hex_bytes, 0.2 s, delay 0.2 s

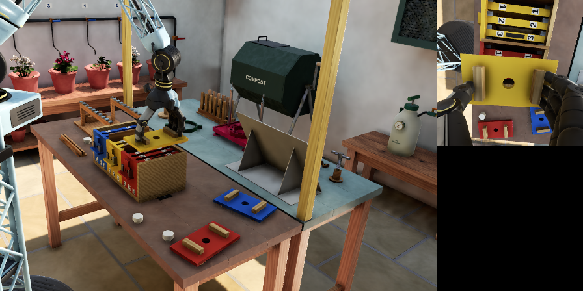R -181 582 1440, -10 99 10, 74 0 67, 134, tips 0 -83 175, 30 75 178, 0 74 178, -30 74 177. Base. Camera 832, 3 40 92, 100 -7 0

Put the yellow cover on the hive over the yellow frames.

A6282686C7F383882E377800800800800800800800800800800800800800800800
